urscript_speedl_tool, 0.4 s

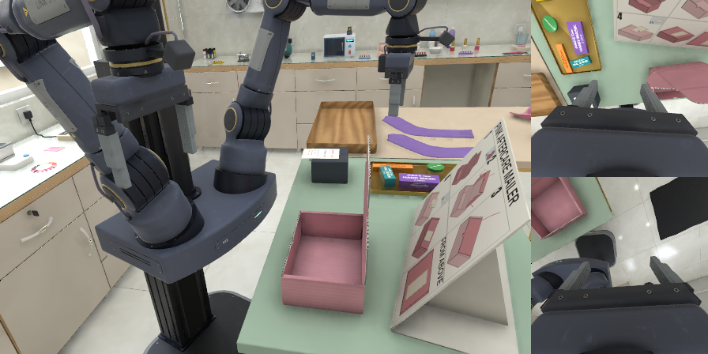R -164 198 470, 0 100 0, -56 0 -83, 110. L 285 258 841, -1 100 0, -43 -1 -90, 78. Base. Camera 545, -3 45 89, 100 7 0

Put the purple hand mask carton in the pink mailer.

speedl(in_tool([0.001, -0.001, 0.000, 0.00, 0.00, 0.00]), a=5) # right
rq_move(0) # right
speedl(in_tool([0.056, -0.173, 0.195, 0.01, 0.01, -0.14]), a=5) # left
rq_move(74) # left
set_base([0.000, 0.000, 0.000])
